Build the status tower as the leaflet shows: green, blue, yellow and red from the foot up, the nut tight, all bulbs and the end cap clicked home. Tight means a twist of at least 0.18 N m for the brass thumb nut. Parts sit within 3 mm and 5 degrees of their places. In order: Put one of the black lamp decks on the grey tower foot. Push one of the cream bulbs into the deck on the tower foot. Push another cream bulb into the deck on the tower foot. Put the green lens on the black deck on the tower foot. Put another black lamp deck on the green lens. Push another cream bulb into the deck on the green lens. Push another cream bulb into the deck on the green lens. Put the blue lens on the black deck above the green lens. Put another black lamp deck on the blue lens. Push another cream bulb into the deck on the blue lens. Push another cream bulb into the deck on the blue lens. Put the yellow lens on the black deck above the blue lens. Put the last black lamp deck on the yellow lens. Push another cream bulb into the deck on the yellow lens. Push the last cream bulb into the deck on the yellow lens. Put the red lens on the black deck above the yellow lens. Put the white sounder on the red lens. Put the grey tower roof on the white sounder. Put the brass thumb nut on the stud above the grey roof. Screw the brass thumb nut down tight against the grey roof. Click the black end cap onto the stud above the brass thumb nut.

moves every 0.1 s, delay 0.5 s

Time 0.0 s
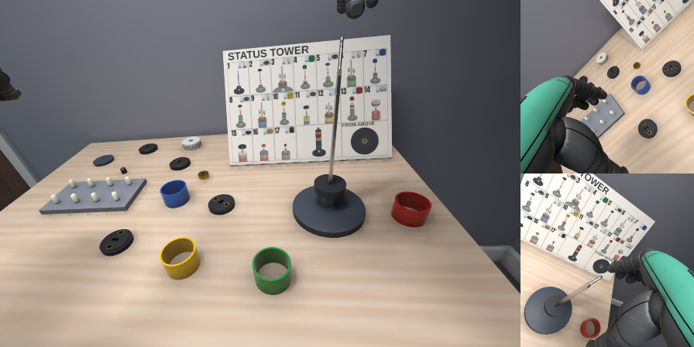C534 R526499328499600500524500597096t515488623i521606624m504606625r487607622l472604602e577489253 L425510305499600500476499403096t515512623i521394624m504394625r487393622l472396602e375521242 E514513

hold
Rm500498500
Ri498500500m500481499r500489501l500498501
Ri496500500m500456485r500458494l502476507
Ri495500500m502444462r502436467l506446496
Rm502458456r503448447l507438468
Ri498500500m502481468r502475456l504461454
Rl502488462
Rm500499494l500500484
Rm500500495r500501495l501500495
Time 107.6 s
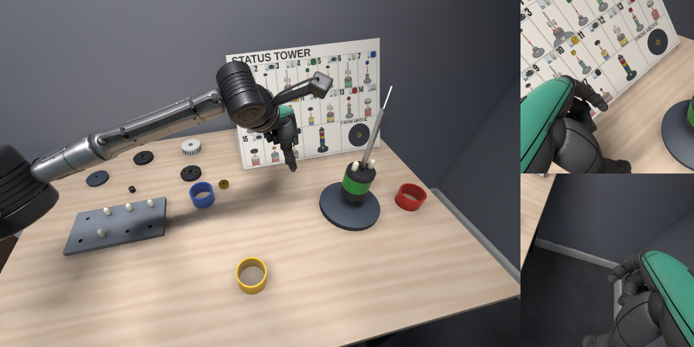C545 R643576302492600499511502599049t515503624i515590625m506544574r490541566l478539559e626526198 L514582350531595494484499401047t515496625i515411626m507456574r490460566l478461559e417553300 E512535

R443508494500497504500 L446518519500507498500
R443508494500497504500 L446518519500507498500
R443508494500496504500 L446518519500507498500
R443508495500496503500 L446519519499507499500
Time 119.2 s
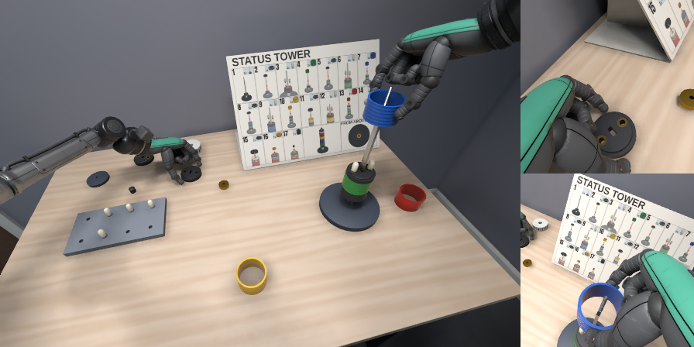C545 R553553343461591488472500596036t516511624i515579625m506545565r490542558l478541552e614540257 L448616373536591481453500412042t515493624i515414626m507456574r490460566l478461559e396558283 E512535

R500522500 Lt499496500
R500513500 Lt499496500
R499507501 Lt499496500i500504500
R499504502
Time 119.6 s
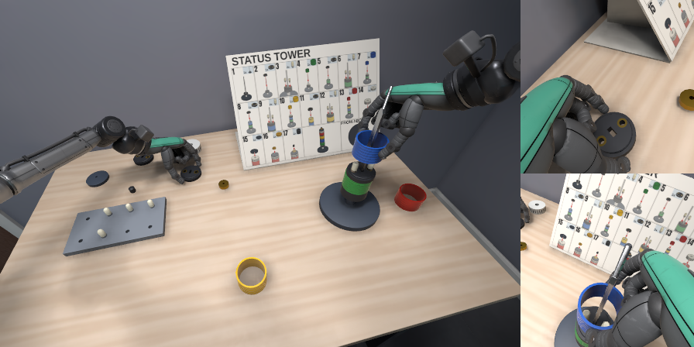C545 R553573343461591488472501596036t516511624i515579625m506545565r490542558l478541552e616547252 L448616373536591481453500412039t516491624i515416626m507456574r490460566l478461559e396558283 E512535

R500503501 Lt499496500i500500499
R502502499 Li500503500
R502501498 Lt499493499i500507499m500500497r500500497l501499498
R500501497
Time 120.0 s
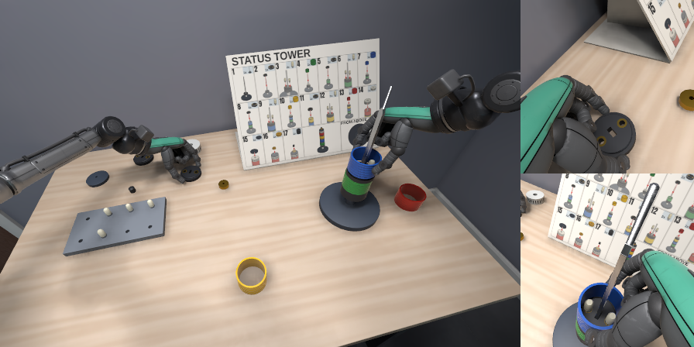C545 R553581343461591488472500596036t516511624i515579625m506545565r490542558l478541552e616551251 L448616373536591481453500412036t516489624i515418626m507456574r490460566l478461559e396558283 E512535

R498501499t502508500i500493499 Lt499492499i500508499m500500497r500500497l501499497
R497501500 L500501500m500500497r500500497
R498501502 Lm500500497l500500498
Rt500506500i500494500 Lm500500497r500500497l500500498
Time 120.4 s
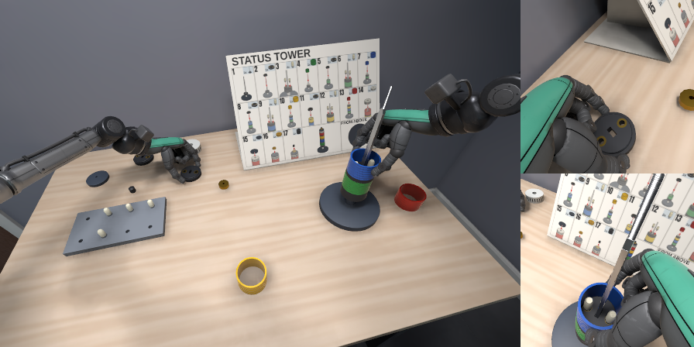C545 R553582343461591488472500596036t516511624i515579625m506545565r490542558l478541552e615551250 L448616373536591481453500412035t516488625i515419626m507456574r490460566l478461559e396558283 E512535

R500500501t500502500i500498500
R501500500t499500500i500501500 Lm500500497r500499497l500499498
Rt500499500i501502500
Rt500498500i501502500
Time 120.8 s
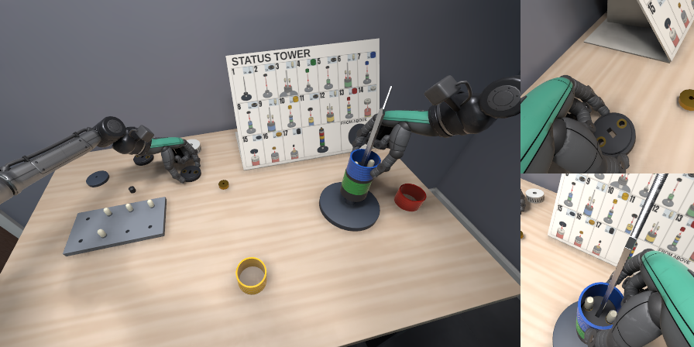C545 R553582343461591488472500596036t516511624i515579625m506545565r490542558l478541552e616552250 L448616373536591481453500412034t516488624i515421625m507456570r490460562l479460556e396558283 E512535

R500500500t500497500i500502500
Rt500495500i500506500m500500502r500500501l500500501 Lm500499499r499499499l500500499
Rt499494500i500509500m500499505r500499504
Rt499496500m500499507l500499505
Ri500504500m500499506r500500504
